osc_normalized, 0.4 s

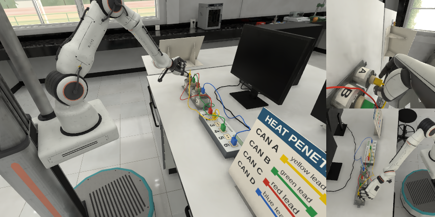R 806 182 113, 78 -36 -52, 37 93 -8, 16, tips 22 42 176, 22 96 178, 9 63 92, -14 61 83, -32 58 74. Camera 75 -687 590, 42 71 -56, 85 -53 -4

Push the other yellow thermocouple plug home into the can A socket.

[-0.051, 0.016, 0.047, 0.000, 0.000, -0.001, 0.75, -0.002, -0.021, 0.004, 0.001, -0.006, -0.003, 0.001, -0.019, 0.045, 0.001, -0.019, 0.043, 0.004, -0.010, 0.039]
